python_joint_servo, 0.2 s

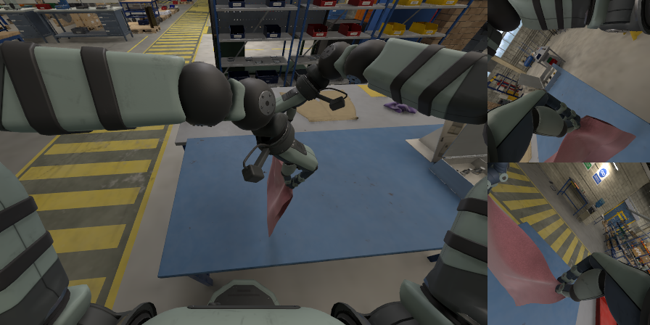R joints 142 24 39 78 11 -66 -83, 524 -104 387, 1 1 -100, 1 100 1, 0, tips 13 30 106, 19 40 105, 6 42 105, -8 36 47. L joints 149 13 66 107 15 -37 -50, 334 -107 387, 0 0 -100, 0 100 0, 0, tips 12 -34 105, 19 -38 104, 3 -42 106, -8 -36 47. Torso joints 804. Base. Head 0 49. Camera 133 -1 685, 66 0 -75, 0 -100 0
right.servo_j([2.471, 0.416, 0.674, 1.362, 0.187, -1.143, -1.449])
right.gripper.move(0.000)
right.move_thumb(0.013, 0.030, 0.106)
right.move_index(0.019, 0.040, 0.105)
right.move_middle(0.006, 0.042, 0.105)
right.move_ring(-0.008, 0.036, 0.047)
left.servo_j([2.607, 0.224, 1.156, 1.873, 0.254, -0.644, -0.866])
left.gripper.move(0.000)
left.move_thumb(0.012, -0.034, 0.105)
left.move_index(0.019, -0.038, 0.104)
left.move_middle(0.003, -0.042, 0.106)
left.move_ring(-0.008, -0.036, 0.047)
torso.move(0.804)
base.move(0.000, 0.000, 0.000)
head.move(0.001, 0.849)

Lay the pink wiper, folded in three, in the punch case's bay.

right.servo_j([2.471, 0.418, 0.672, 1.363, 0.186, -1.144, -1.451])
right.gripper.move(0.001)
right.move_thumb(0.014, 0.047, 0.100)
right.move_index(0.018, 0.034, 0.102)
right.move_middle(0.005, 0.035, 0.102)
right.move_ring(-0.008, 0.035, 0.048)
left.servo_j([2.606, 0.219, 1.157, 1.869, 0.254, -0.645, -0.864])
left.move_thumb(0.013, -0.047, 0.100)
left.move_index(0.018, -0.035, 0.103)
left.move_middle(0.004, -0.034, 0.102)
base.move(0.000, -0.005, 0.000)
